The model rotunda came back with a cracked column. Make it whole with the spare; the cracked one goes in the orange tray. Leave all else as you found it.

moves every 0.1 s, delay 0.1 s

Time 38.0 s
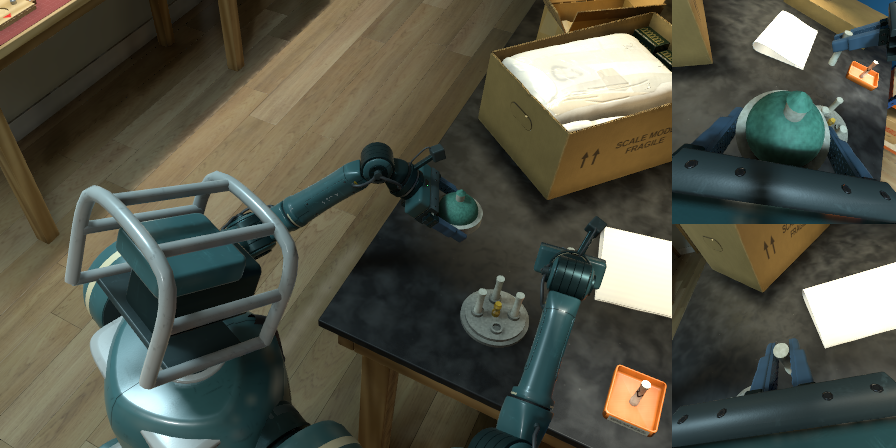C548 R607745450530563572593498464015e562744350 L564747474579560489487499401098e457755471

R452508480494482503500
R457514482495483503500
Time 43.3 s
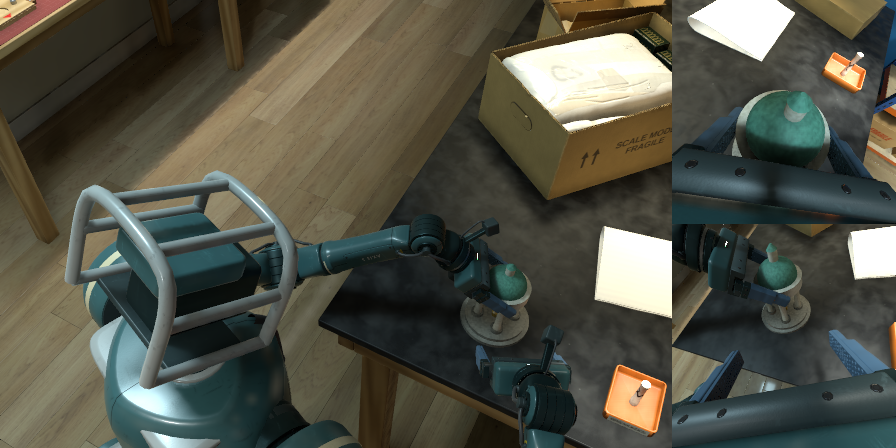C548 R576752402504563578600501494109e553753296 L584762440577563488488495401098e473758454

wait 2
L500503500
L499505500
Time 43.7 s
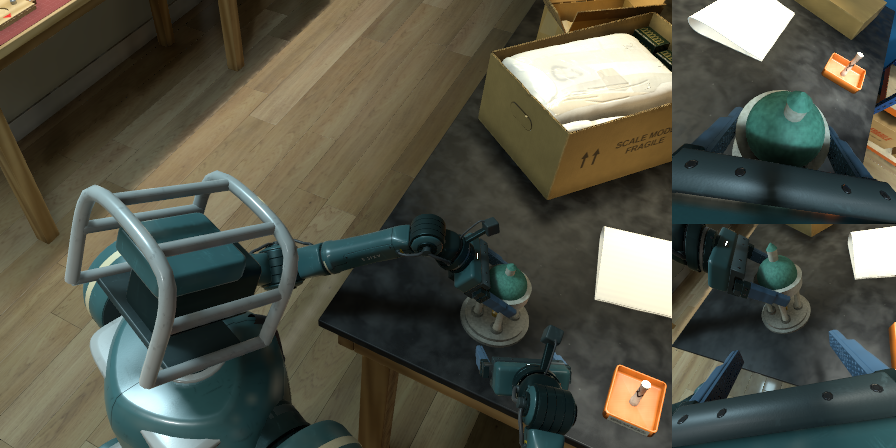C548 R576752402504563578600501494109e553753296 L584762440577563488488495401098e473758454

L499506500
L500504500
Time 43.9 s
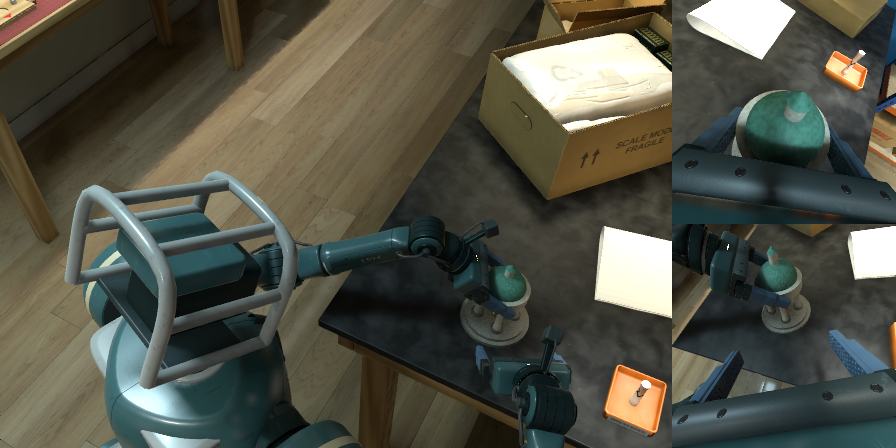C548 R576752402504563578600501494109e553753296 L583763440577563488488495401098e473758454

L499502499
L497500498
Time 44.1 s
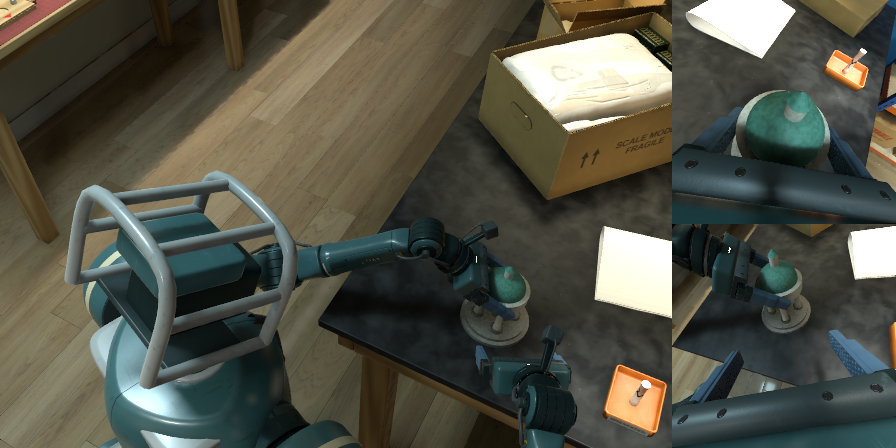C548 R576752402504563578600501494109e553753296 L584764440577563488488495401098e472759454

L497500498501500498500
L499502499503500497500
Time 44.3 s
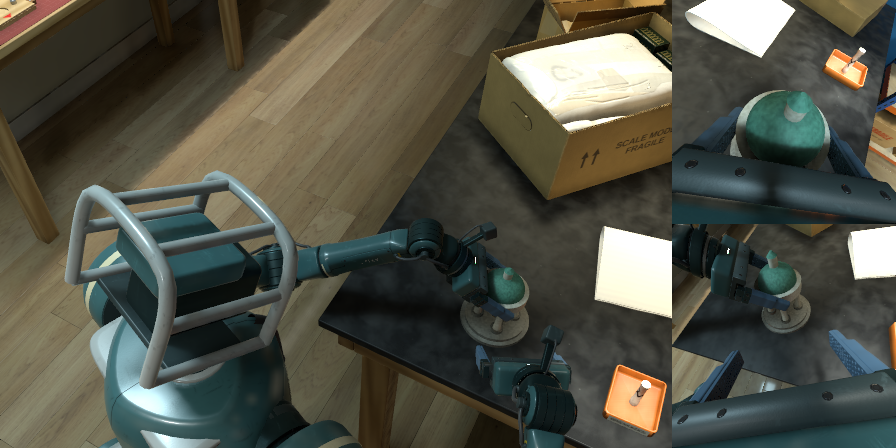C548 R576752402504563578600501494109e553753296 L583764440577562488488496401098e472759454

L501503500503500497500
L502502501502500497500
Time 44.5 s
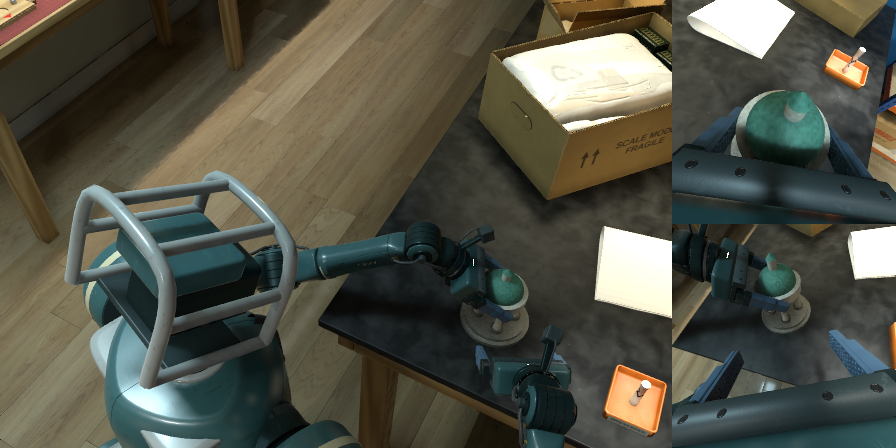C548 R576752402504563578600501494109e553753296 L583765439579561489488498401098e471760454

hold
hold
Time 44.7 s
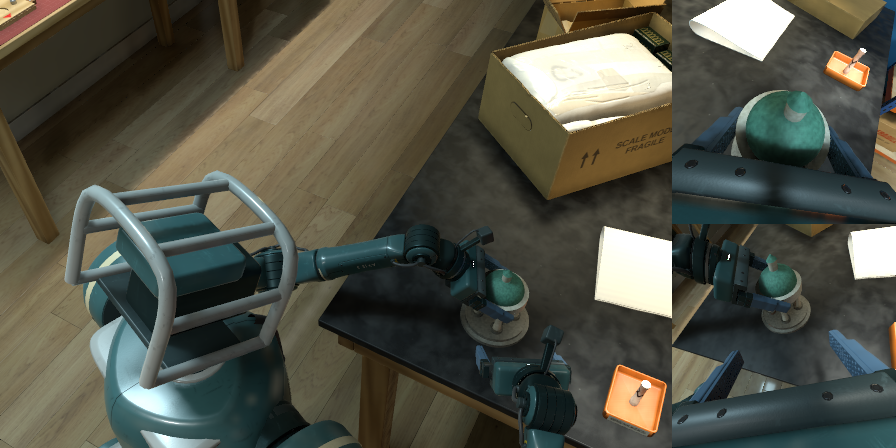C548 R576752402504563578600501494109e553753296 L583765440580559490488500401098e470761453

hold
hold
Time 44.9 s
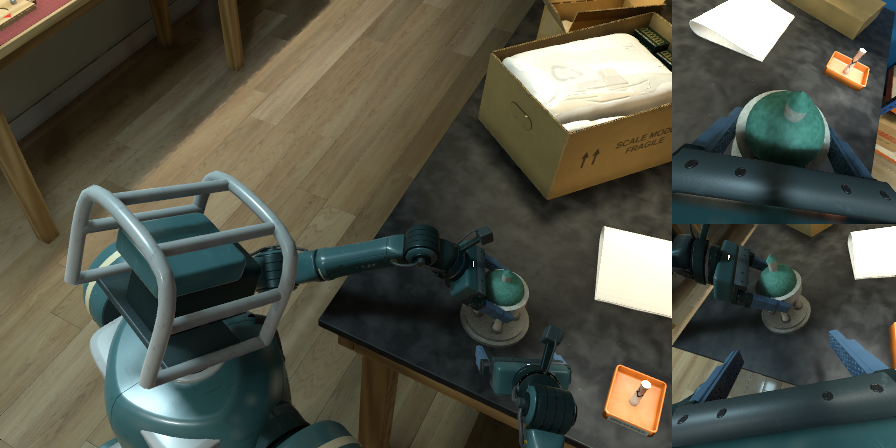C548 R576752402504563578600501494109e553753296 L583765440580559490488499401098e470761453

L500501500500500500512
hold
hold
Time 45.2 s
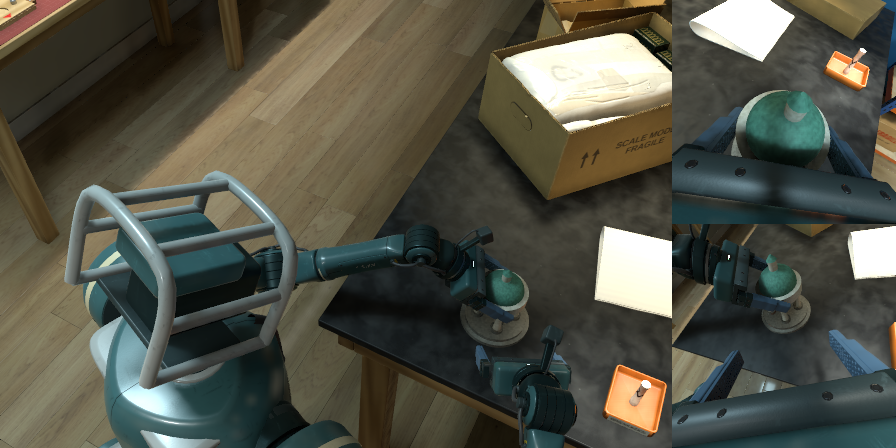C548 R576752402504563578600501494109e553753296 L583765440580559490488499401099e470761453

hold
L497498501
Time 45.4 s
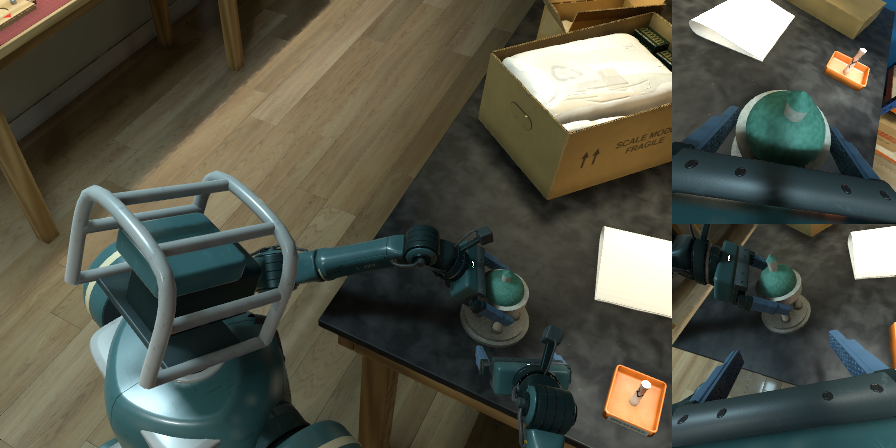C548 R576752402504563578600501494109e553753296 L583765440580559490488499401110e470761453

L491493501
L484488502
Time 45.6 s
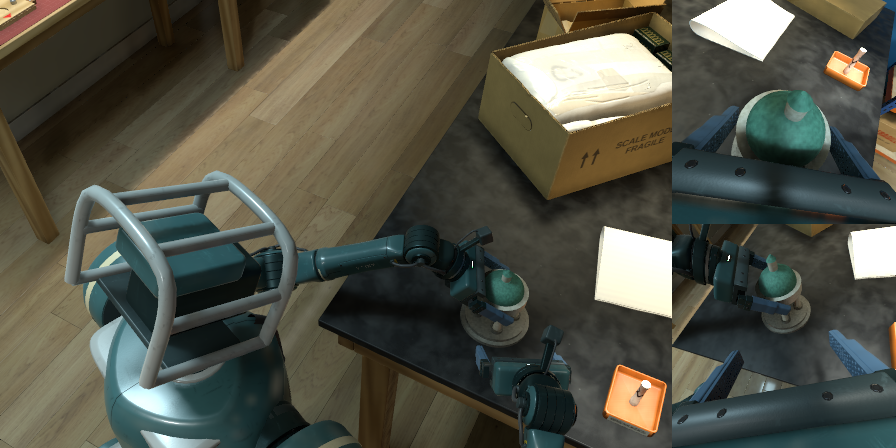C548 R576752402504563578600501494109e553753296 L583765440580559490488499401110e470761454

L478484503
L473480503
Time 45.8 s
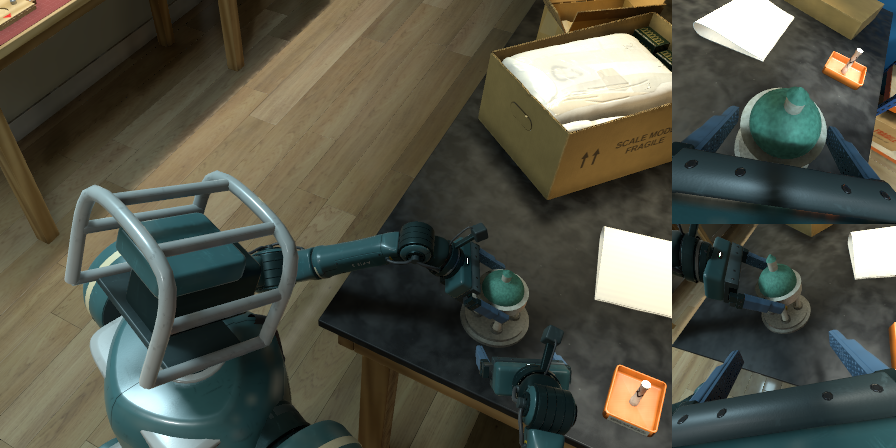C548 R576752402504563578600501494109e553753296 L579762440580559490488500401110e468762455

L468476503
L463475506e484502513
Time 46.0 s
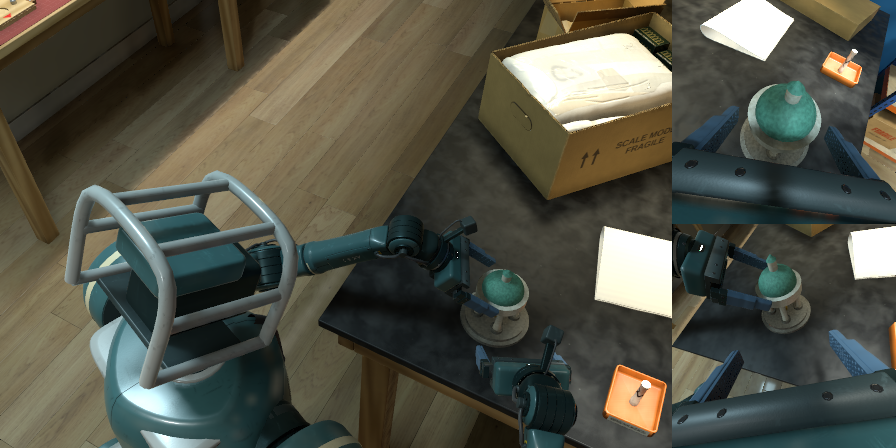C548 R576752402504563578600501494109e553753296 L574758441580559490488500401110e465763458

L461476511
L461481516
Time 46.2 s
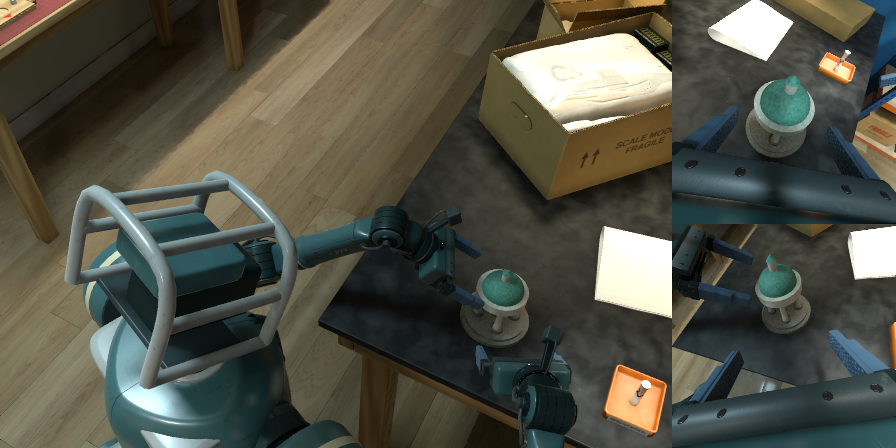C548 R576752402504563578600501494109e553753296 L566753442580559490488500401110e461763461

L463486520
L469490520
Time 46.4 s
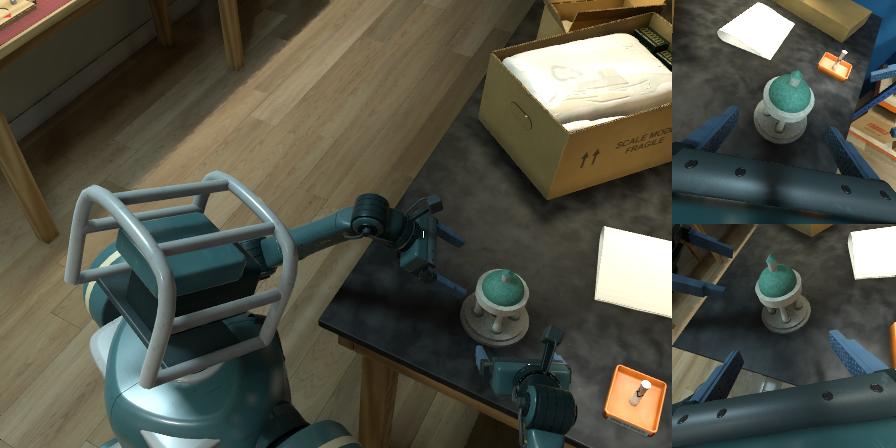C548 R576752402504563578600501494109e553753296 L557748446580559490488500401110e457763465

L478494516
L488497510
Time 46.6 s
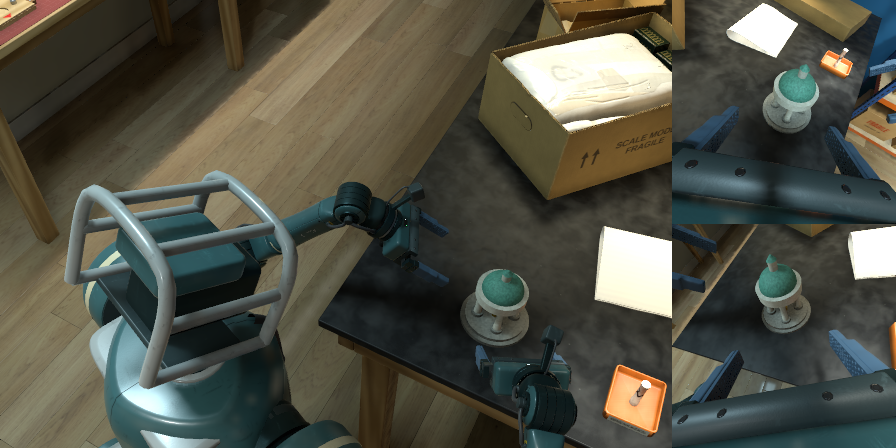C548 R576752402504563578600501494109e553753296 L550746450580559490488499401110e451763468

L495499504
hold
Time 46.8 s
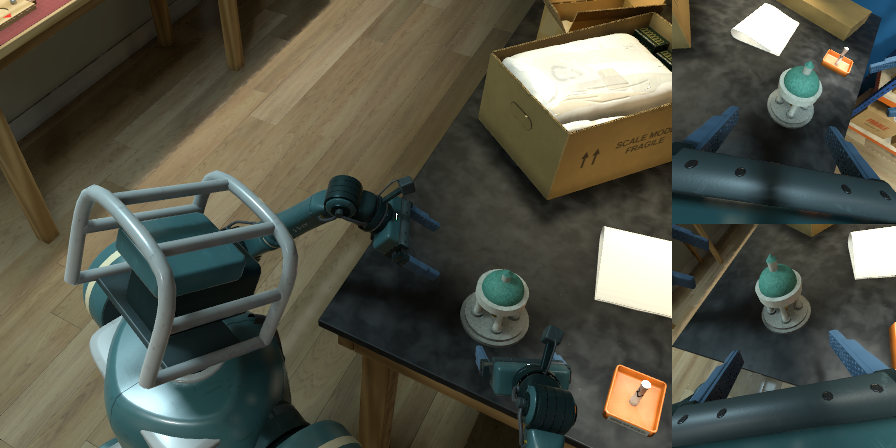C548 R576752402504563578600501494109e553753296 L547746452580559490488499401110e449763470

hold
hold
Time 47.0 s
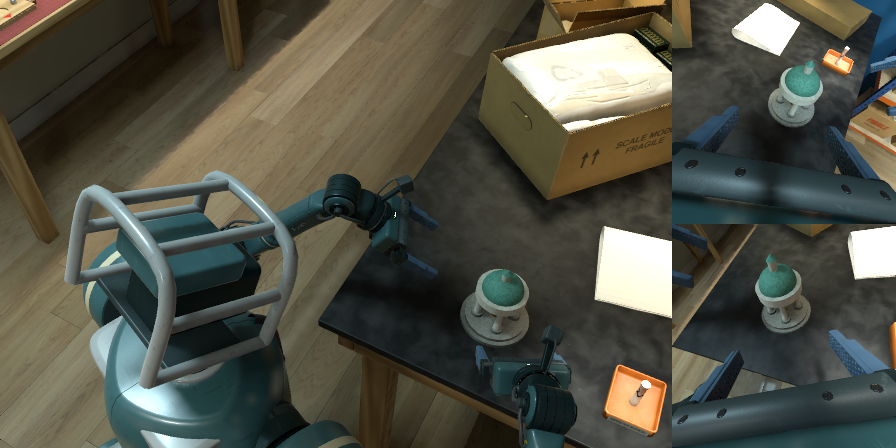C548 R576752402504563578600501494109e553753296 L547745453580559490488499401110e449763470

hold
hold
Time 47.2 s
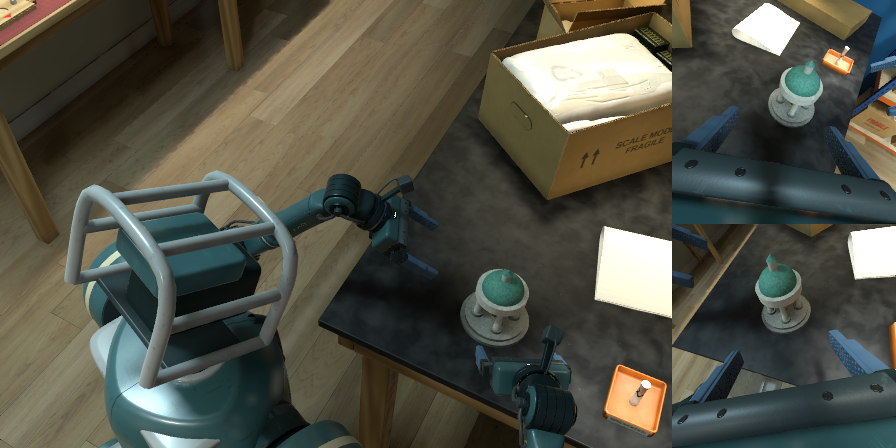C548 R576752402504563578600501494109e553753296 L547745453580559490488499401110e449763470

hold
hold
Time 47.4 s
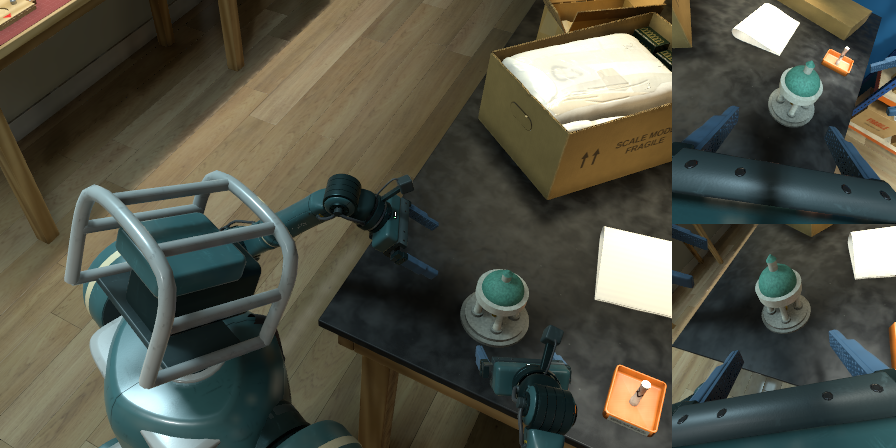C548 R576752402504563578600501494109e553753296 L547745453580559490488499401110e449763470

hold
hold
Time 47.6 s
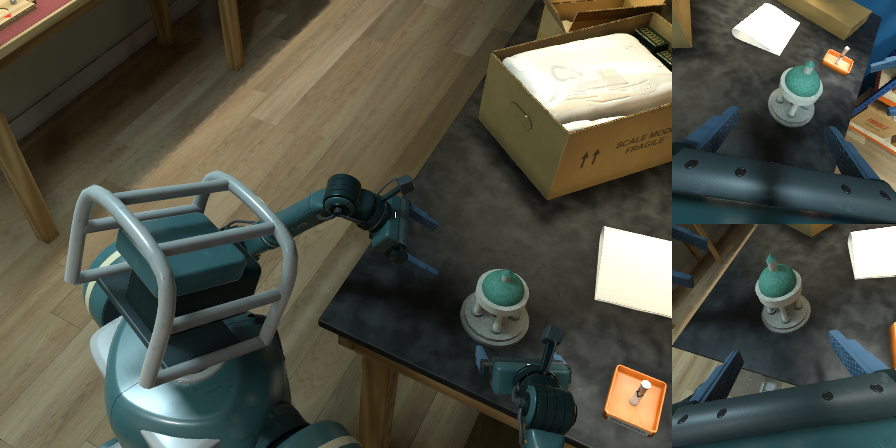C548 R576752402504563578600501494109e553753296 L547745453580559490488499401110e449763470

done
